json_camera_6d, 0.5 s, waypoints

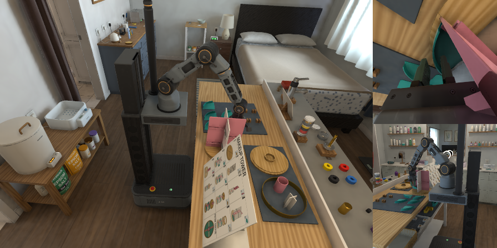R 294 45 1221, -4 77 64, -76 39 -52, 26. Base. Camera 900, 3 -77 -64
{"arm": {"position": [0.294, 0.045, 1.221], "rotation": [0.647, 0.507, -0.569, -0.761, 0.394, -0.515], "gripper": 0.026}, "base": [0.000, 0.000, 0.000]}

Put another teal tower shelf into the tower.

{"arm": {"position": [0.296, -0.021, 1.270], "rotation": [0.302, 0.618, -0.726, -0.953, 0.168, -0.254], "gripper": 0.026}, "base": [0.000, 0.000, 0.000]}
